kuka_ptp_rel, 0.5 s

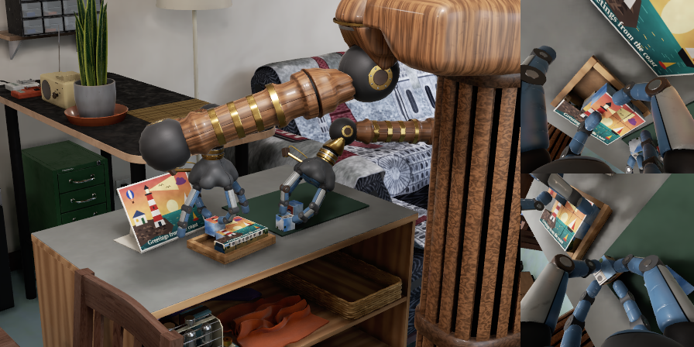R joints 34 53 -98 106 69 -56 154, 529 168 46, -6 64 -76, 6 -76 -65, 38, tips 0 -28 178, 29 0 178, 0 29 178, -29 0 178. L joints 79 74 -105 118 69 -85 -120, 535 402 70, 0 0 -100, 96 30 0, 33, tips 0 25 163, 115 0 177, 0 -28 163, -116 0 177. Torso joints 425. Base. Camera -1192 1175 857, 84 -44 -33, -47 -88 0

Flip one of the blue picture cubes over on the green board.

R: PTP_REL {A1 0.02, A2 -0.02, A3 -0.03, A4 0.08, A5 -0.07, A6 -0.02, A7 0.08}
R: GRIP(18.1)
R: SET_thumb({thumb_x 0.0, thumb_y 7.9, thumb_z -1.5})
R: SET_index({index_x -10.3, index_y 0.0, index_z -3.0})
R: SET_middle({middle_x 0.0, middle_y -9.7, middle_z -3.4})
R: SET_ring({ring_x 10.6, ring_y 0.0, ring_z -3.1})
L: PTP_REL {A1 -0.07, A2 -0.98, A3 -1.31, A4 -0.72, A5 -1.42, A6 0.83, A7 -0.08}
L: GRIP(18.3)
